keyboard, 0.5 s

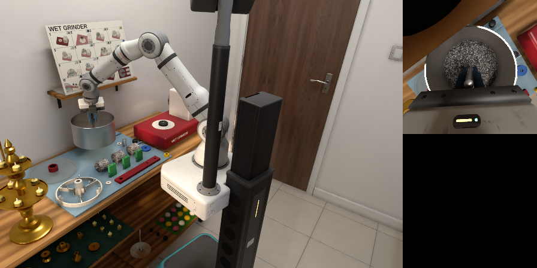R -499 629 1311, -13 95 28, 90 0 43, 14. Base. Camera 1611, 3 46 89, 100 -6 0

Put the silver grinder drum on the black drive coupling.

> d59 r28 w38 x14
